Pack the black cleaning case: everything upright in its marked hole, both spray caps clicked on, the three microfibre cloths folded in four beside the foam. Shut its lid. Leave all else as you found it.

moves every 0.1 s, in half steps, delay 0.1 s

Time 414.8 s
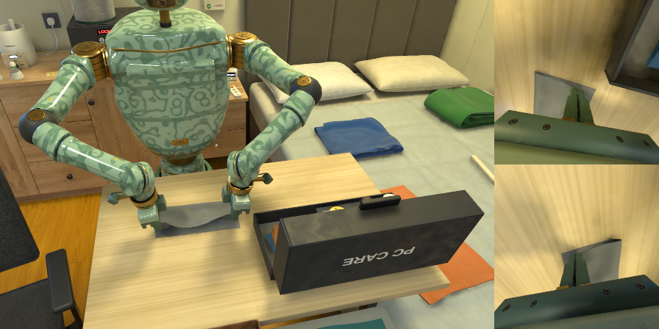C536 R435698447509598519479483596002e367622463 L490698457487598514518517403002e541616500

hold
R501498502
R501498502500500500514 L499500502500500500514
hold
hold
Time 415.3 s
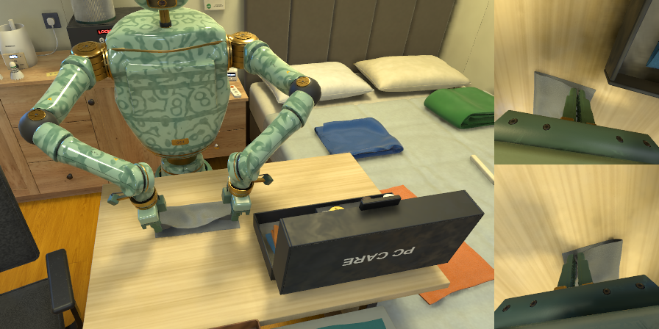C536 R435698447508598519479483596016e367622463 L490698457486598515518518403016e541616500

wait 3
R500498500 L501498498
R500498494 L502498492498500499500
R502498486496500499500 L503498484496500499500
R503498482 L504498480494500498500
R504496480494500498500 L504496480494500498500
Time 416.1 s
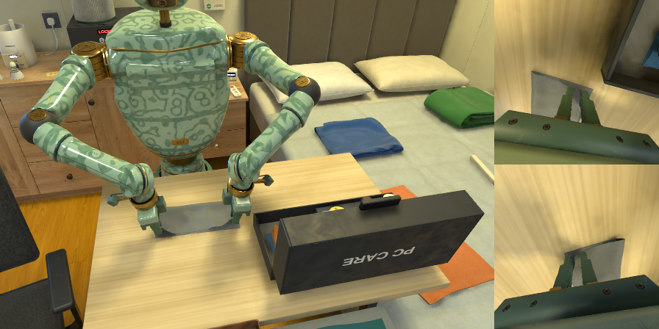C536 R435698446509598518479484596016e367622463 L490698455487598514518516403016e540616499

R503490484492500500500 L503490482494500500500
R500482487492500500500 L502482486492500500500
R497468491492498500500 L500468492490502497500
R494456494489496501505 L497454495491506495505
R489454497491490503500 L495452503492516493500
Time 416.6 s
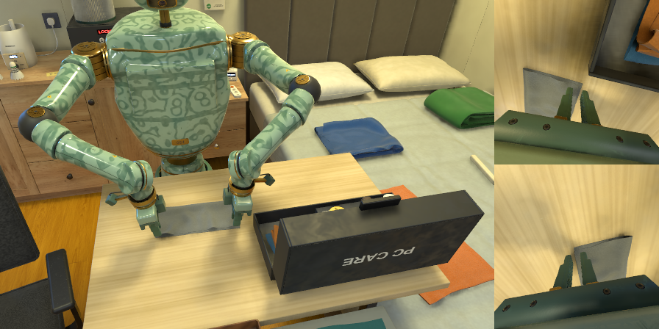C536 R436694441510599512478490597016e367619462 L491694451488599508518510402016e541614499

R482460499493486504509 L493458508492524493504
R480464498493486502500 L491464510493528496500
R480464498491486502505 L488466511493530496505
R477466499491484503500 L486472510494532494500
R477468501493484504504 L484478510494532494507
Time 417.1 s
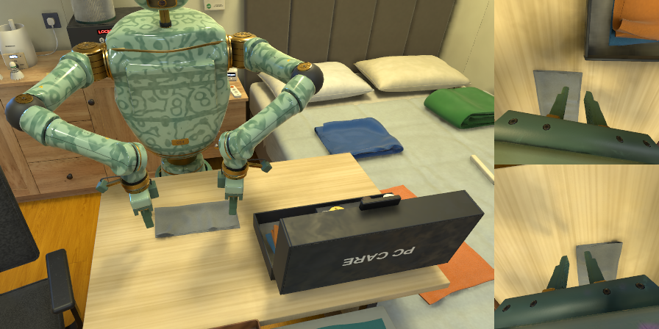C536 R431683440507600504467498594030e362611462 L489683452494600502496501400030e541605500

R475470499497484503500 L483486509497530497500
R473470500499482504504 L480490511499532498507
R469470499499480504500 L478492512501532498500
R466470500499480502504 L476492511501532498507
R466472500499482502500 L474494511501532498500
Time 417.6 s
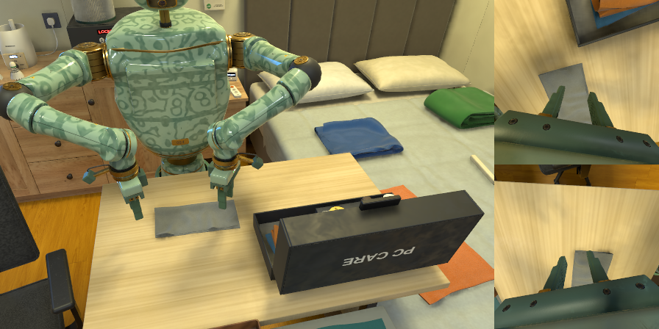C536 R423674439503600501450501586042e354603465 L483679455498600500463499407051e538601498

R466474500499482504504 L474494511501532498507
R466474500499480504500 L474496511499532498500
R469476499499482502504 L472496510499534498507
R473478500499482502500 L472496508501532498500
R477482501499482504500 L474498509501532498504
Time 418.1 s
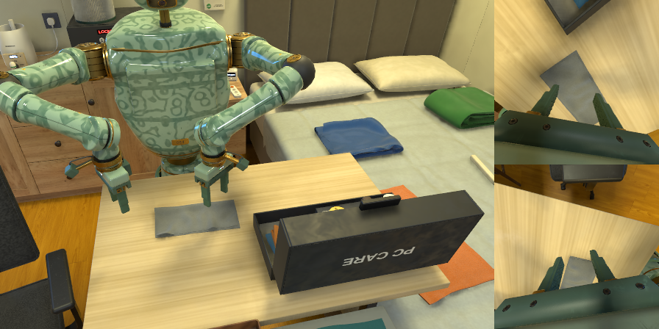C536 R415668439502600500436501577050e349599467 L477678457500600500438500421065e534599495

R481482501499484504500 L477500508500530500500
R483482501499488502504 L477500508500530500504
R485484502500490500500 L477502508500528500500
R485486502502490501500 L477502508500528500504
R487486500502488501500 L479504508500528500500
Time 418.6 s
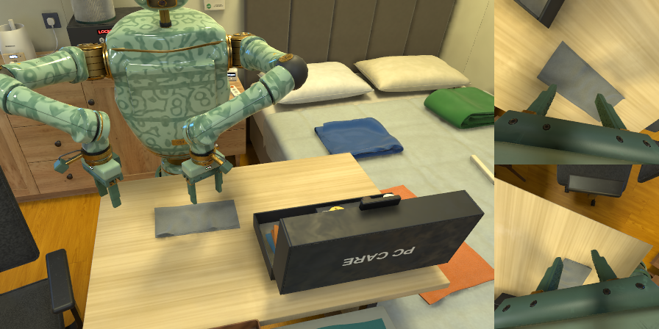C536 R409663439500600500425500567054e345595470 L469678459501600500417501445077e528598493

R487488500500488500504 L479506508500530500504
R489488503500490500500 L477508508500530500500
R491490502500490500500 L477508506500528500504
R494490500500490500500 L479510506500528500500
R494492500500490500500 L482510505499526502500
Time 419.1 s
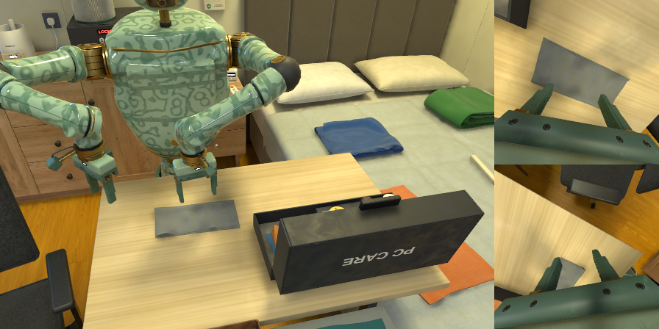C536 R406660439500600500419500559058e343593471 L464680461501600500405501467085e524598491

L489504503499516502500
R499498502500498500503 L498500501
hold
hold
hold
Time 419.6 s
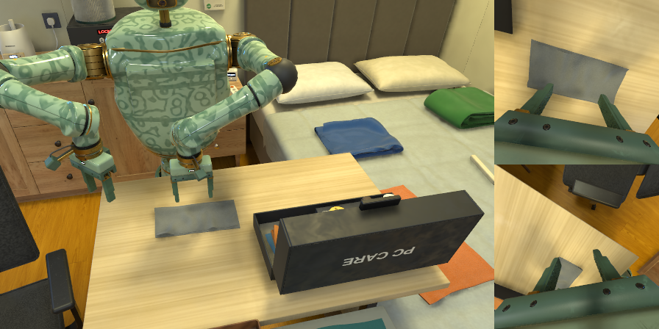C536 R406659439500600500417500555061e342593471 L461682461500600500402500480085e522599490

hold
L499504502
L499512502500502500500
L500524500
L500534500498502499497
L500542500498502499497
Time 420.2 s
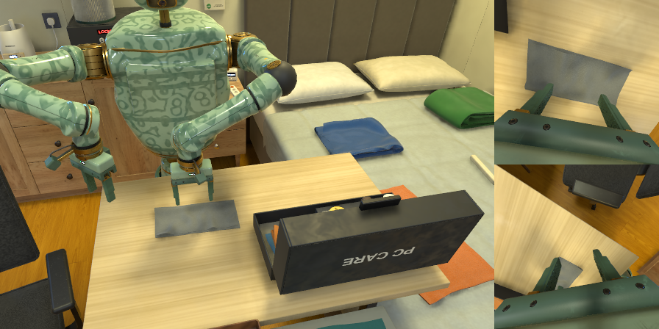C536 R406659439500600500417500555061e342593471 L461686461500600500402500480085e521601490

L500548500500502500500
L500546500500504500500
L500538500
L500526500
L502514501
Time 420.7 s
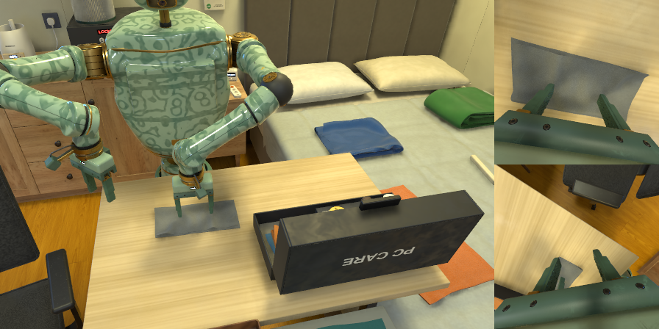C536 R406659439500600500417500555061e342593471 L461698461500600500401500483082e519609489

L501506502
L499502502
hold
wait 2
L499502502
L500504500
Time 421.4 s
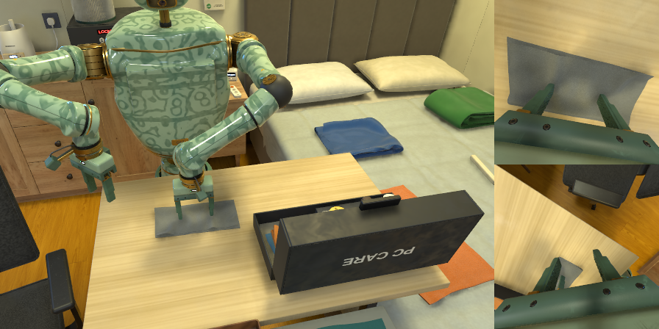C536 R406659439500600500417500555061e342593471 L461699461500600500401500483082e519610489

L500506500
L499506502
L499506502
L500506500500500500493
L500506500
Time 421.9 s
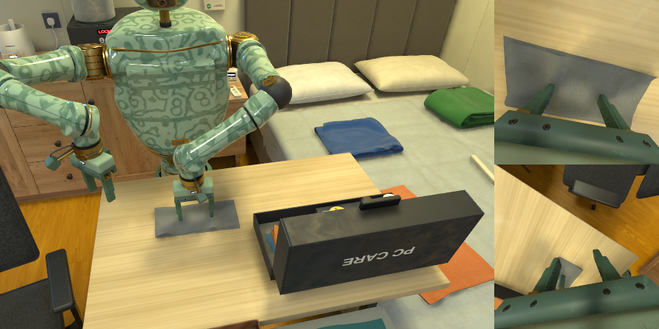C536 R406659439500600500417500555061e342593471 L461701461500600500401500483082e519611489

hold
hold
L500506500500500500493
hold
L502506501500500500494
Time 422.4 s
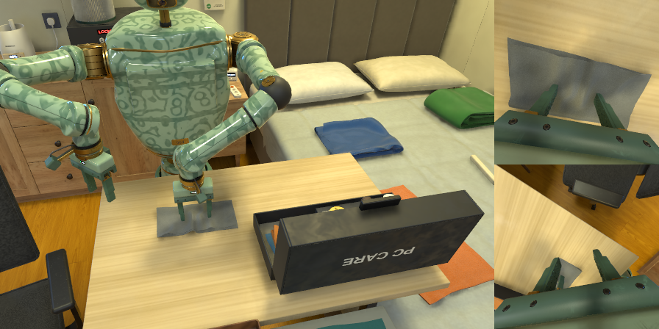C536 R406659439500600500417500555061e342593471 L461701461500600500401500483069e518611489

hold
hold
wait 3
L502504501500500500496
hold
hold
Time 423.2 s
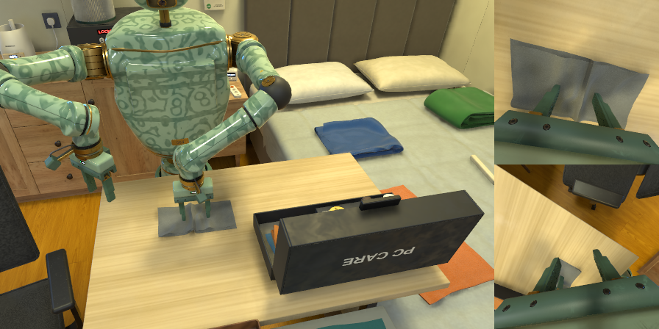C536 R406659439500600500417500555061e342593471 L461701461500600500401500483060e519611489

hold
L499504502500500500496
hold
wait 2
L500504500500500500496
hold
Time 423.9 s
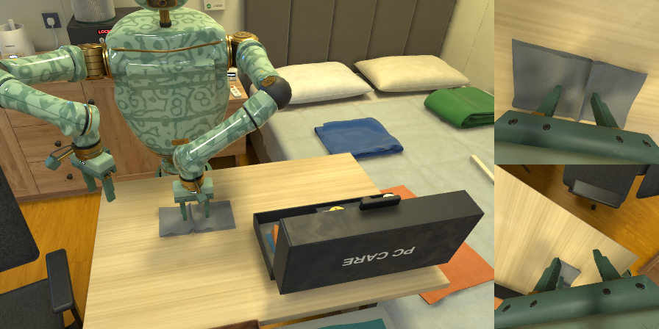C536 R406659439500600500417500555061e342593471 L461701461500600500401500483056e519611489

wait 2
L502506501500500500497
hold
L501504502
R500500500
hold
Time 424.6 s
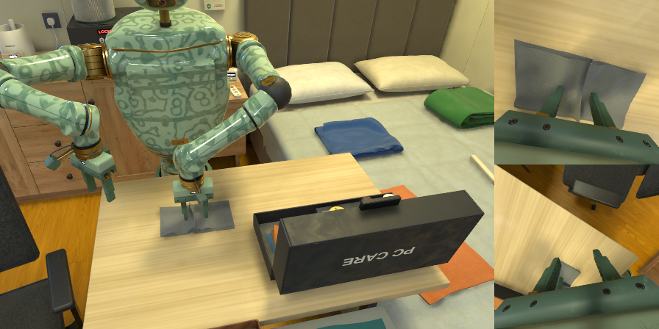C536 R406659439500600500417500555061e342593471 L461701461500600500401500483049e519611489

hold
L499500502
L499494502500500500495
L498490501
L496488501499498502490
L494492500499496502500
L494498498500494500494
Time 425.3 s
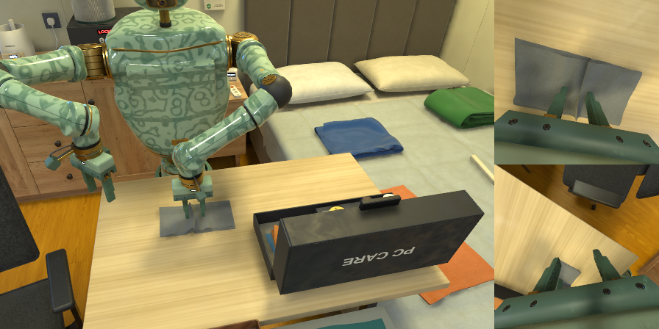C536 R406659439500600500417500555061e342593471 L460699461500600500402500482035e519610489

L494502500
L494502500500496500500
hold
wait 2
L500500500
L500502500
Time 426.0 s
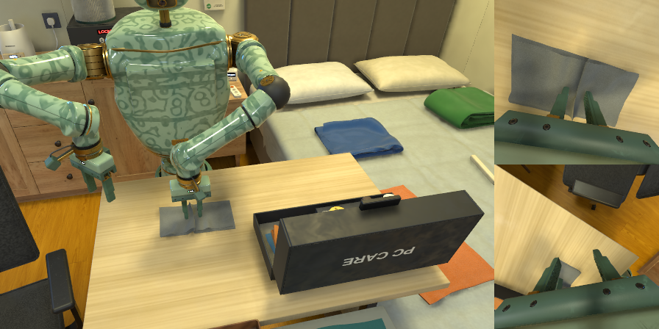C536 R406659439500600500417500555061e342593471 L459699461500600500402500478029e518611488

L500504500500502500500
L502504501
L500504500500502500500
hold
L499500502
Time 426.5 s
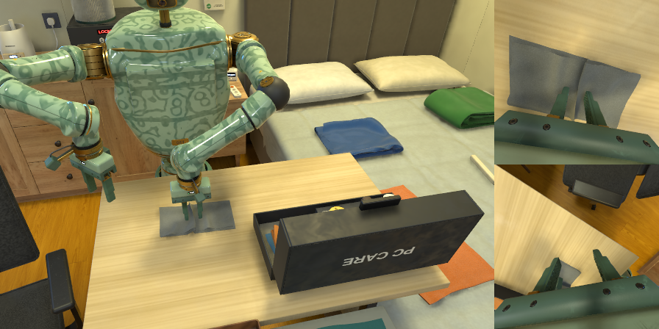C536 R406659439500600500417500555061e342593471 L459700460500600500402500480029e517612488

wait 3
L500500500
L500502500500500500493
L499504502
L499504502
hold
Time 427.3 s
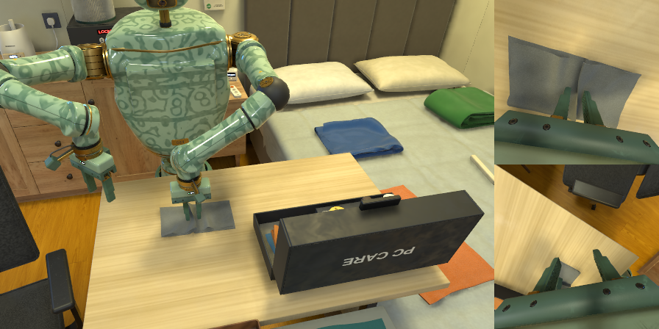C536 R406659439500600500417500555061e342593471 L459701460500600500402500480023e517612488

L501504502500500500494
hold
L500504500500500500494
hold
L501502502500500500494
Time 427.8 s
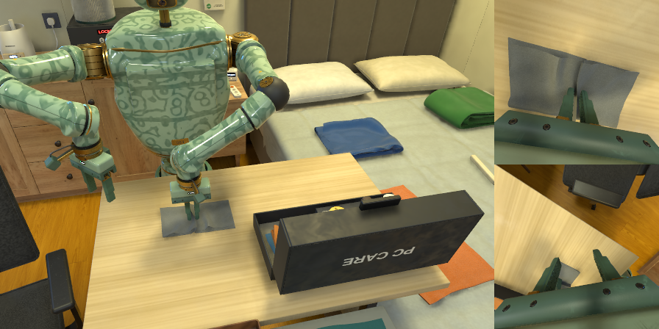C536 R406659439500600500417500555061e342593471 L459701460500600500402500480012e517612488

L501502502500500500494
hold
L502504501
hold
hold
hold
L501502502
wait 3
L502504501
hold
hold
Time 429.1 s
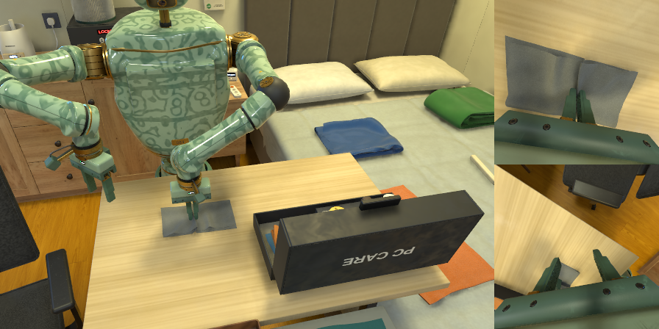C536 R406659439500600500417500555061e342593471 L459701460500600499402499480005e517612488

hold
hold
hold
L502502501
hold
hold
L499504502
hold
hold
L502502501
hold
hold
L499504502
hold
hold
hold
L501502502
hold
hold
hold
L500504500
hold
hold
hold
L499502502
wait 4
L500504500
hold
hold
hold
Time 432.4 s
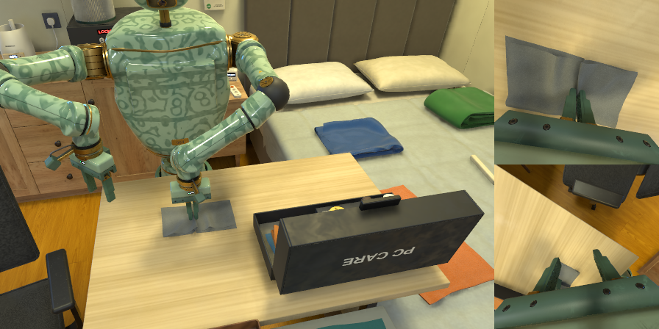C536 R406659439500600500417500555061e342593471 L459701460500600500402500480005e517612488

L499502502
hold
hold
hold
L500504500
hold
hold
L499504502500500500508
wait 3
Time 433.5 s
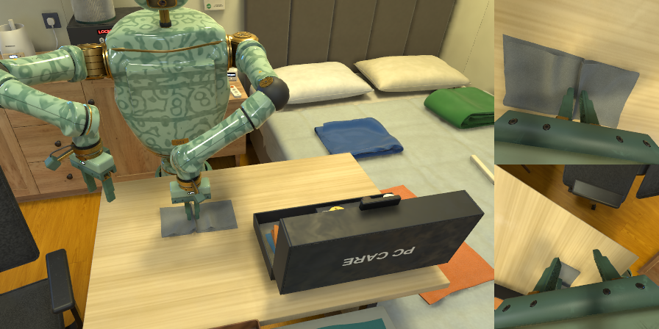C536 R406659439500600500417500555061e342593471 L459701460500600500402500480013e517612488

L502504501500500500508
hold
hold
hold
L502504501500500500508
hold
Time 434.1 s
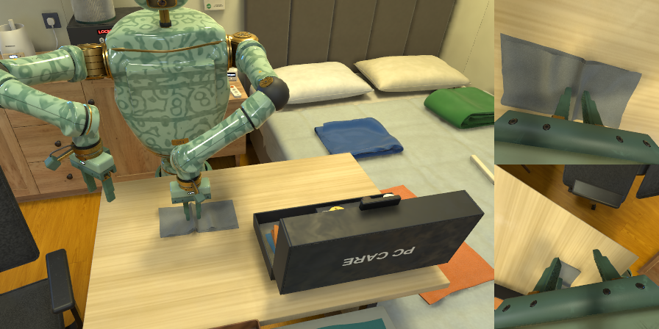C536 R406659439500600500417500555061e342593471 L459701460500600500402500480029e517612488

hold
hold
L499504502500500500508
hold
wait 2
L502504501500500500506
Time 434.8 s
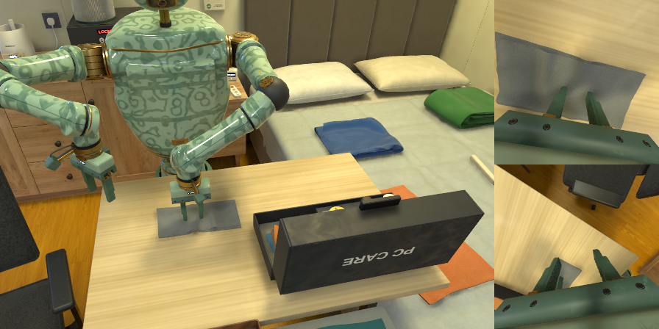C536 R406659439500600500417500555061e342593471 L459701460500600500402500480036e517612488

hold
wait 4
L501498502
L504492501500500500490
L508488500500502500490
L512488502500504500486
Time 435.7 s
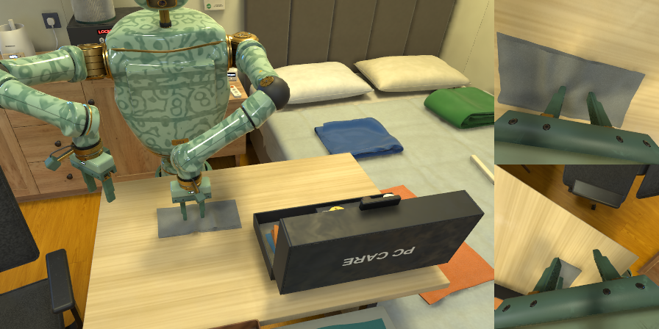C536 R406659439500600500417500555061e342593471 L460700460500600500402500480031e517611488

L514494502500504500500
L514502502500504500500
L510506501
L506508502
hold
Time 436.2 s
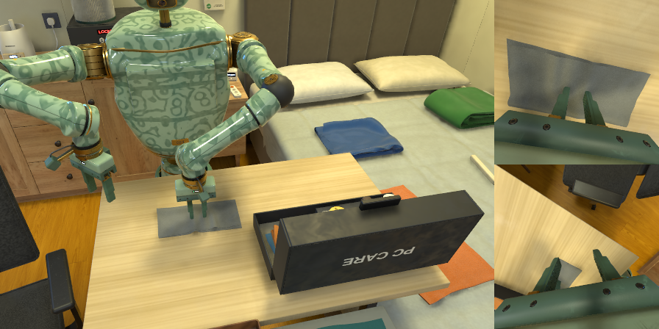C536 R406659439500600500417500555061e342593471 L463700461500600500401500483027e520610489

hold
hold
L500500500
L500504500
L499506502
L499506502
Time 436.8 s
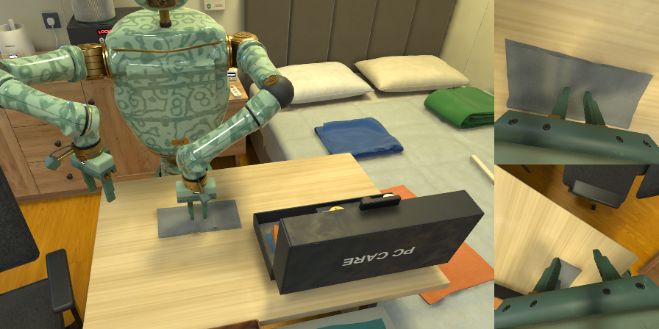C536 R406659439500600500417500555061e342593471 L463701461500600500401500483027e520611489

L499508502
hold
hold
L499506502
L499506502500500500492
hold
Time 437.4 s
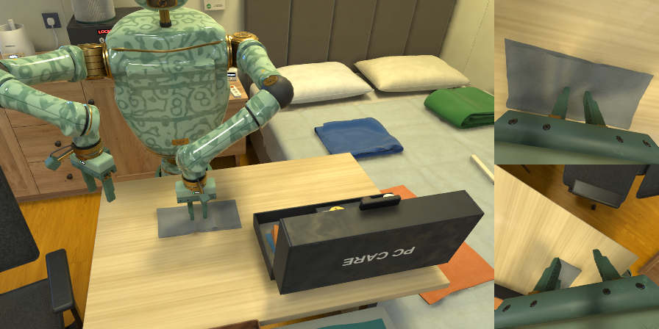C536 R406659439500600500417500555061e342593471 L463701461500600500401500483019e520611489

hold
hold
L502506501502500501492
hold
L500506500500500500500
hold
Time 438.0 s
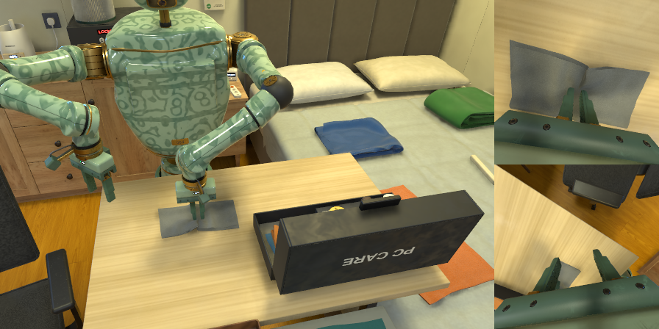C536 R406659439500600500417500555061e342593471 L463701461500600500401500483012e520611489

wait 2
L502498501
L502488501
L500482500
L499480502498500501521
L499482502
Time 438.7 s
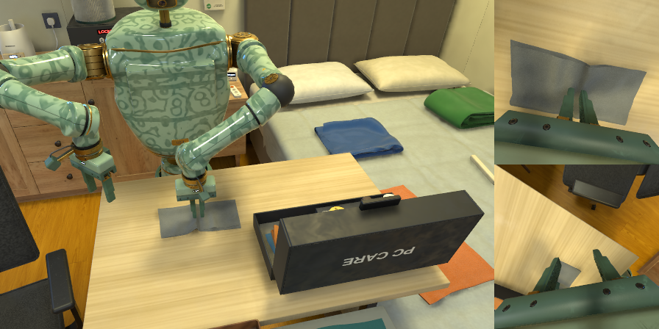C536 R406659439500600500417500555061e342593471 L463698461500600500401500483012e520610489

L500486500500500500500
hold
L499498502
hold
hold
L501506502500500500508
